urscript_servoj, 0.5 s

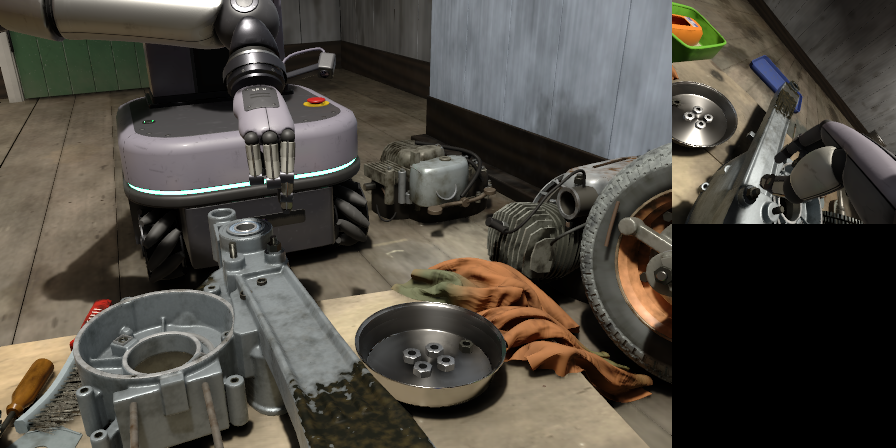R joints 74 37 88 106 30 77 -91, 545 -43 256, 12 1 -99, 98 -17 12, 9, tips 13 24 105, 13 55 106, 5 37 62, -8 34 55. Torso joints 157. Camera 1096 -178 465, -87 30 -39, 34 94 -4
servoj([1.2931, 0.6388, 1.5444, 1.8419, 0.5322, 1.3360, -1.5883])
rq_move(225)
set_thumb([0.013, 0.024, 0.105])
set_index([0.013, 0.055, 0.106])
set_middle([0.005, 0.037, 0.062])
set_ring([-0.008, 0.034, 0.055])
set_torso([0.157])

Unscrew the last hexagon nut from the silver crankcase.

servoj([1.2569, 0.5917, 1.5715, 1.7600, 0.6229, 1.4548, -1.5302])
rq_move(226)
set_thumb([0.013, 0.023, 0.105])
set_index([0.013, 0.054, 0.106])
